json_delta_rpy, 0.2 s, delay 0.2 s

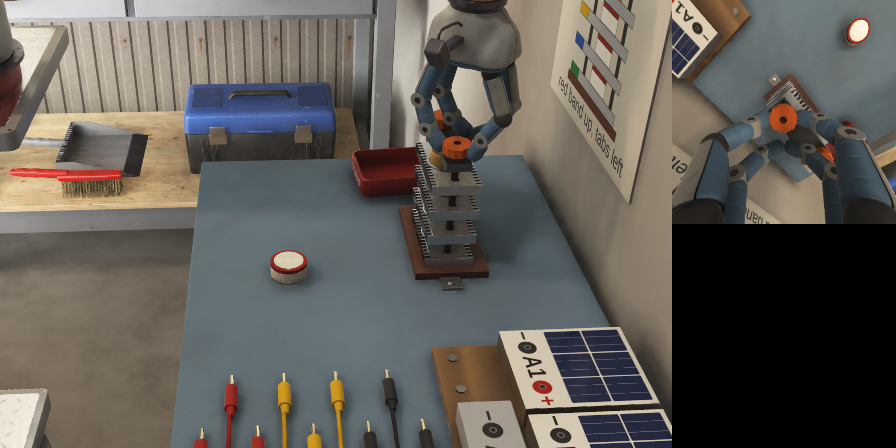R 839 -215 1004, 1 0 -100, -80 61 -1, 24, tips 19 -20 147, 18 20 147, -18 7 143, -18 -7 143. Camera 630 -1082 1455, 7 84 -54, 100 -7 1

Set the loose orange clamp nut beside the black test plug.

{"arm": {"position": {"x": -0.4, "y": -0.1, "z": 0.4}, "grip": 0.07, "thumb": {"thumb_x": 0.0, "thumb_y": 1.8, "thumb_z": -1.0}, "index": {"index_x": 0.0, "index_y": -2.0, "index_z": -1.0}, "middle": {"middle_x": 0.0, "middle_y": -2.6, "middle_z": -1.3}, "ring": {"ring_x": 0.0, "ring_y": 2.6, "ring_z": -1.4}}}
